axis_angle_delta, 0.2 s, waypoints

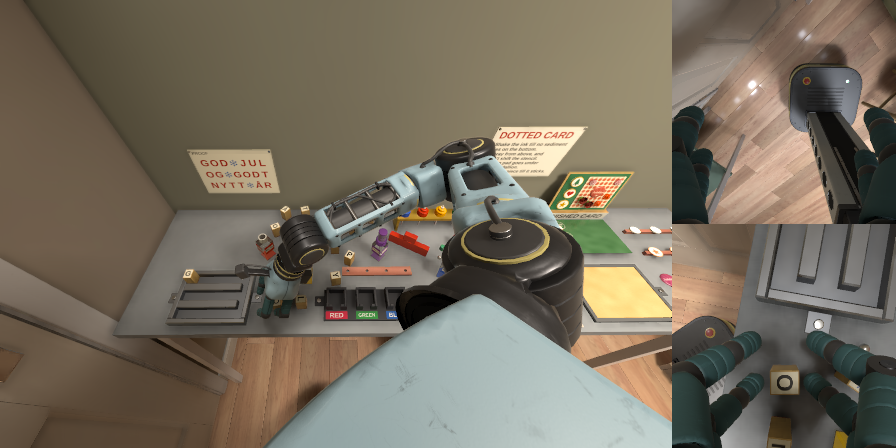R 377 -119 49, 25 36 -90, 83 -56 0, 32, tips 19 -24 131, 19 24 131, -19 24 131, -19 -24 131. L 282 259 297, 0 0 -100, 0 -100 0, 112, tips 19 66 131, 19 -66 131, -19 -66 131, -19 66 131. Base. Head -46 50. Camera 106 -55 596, 45 -46 -77, -71 -70 0

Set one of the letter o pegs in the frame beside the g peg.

right gripper: 2.3; thumb: 0.0 0.5 0.0; index: 0.0 -0.5 0.0; middle: 0.0 -0.5 0.0; ring: 0.0 0.5 0.0
left position: 0.0 0.0 0.0; rotation: -0.51 -0.86 0.00 0.1
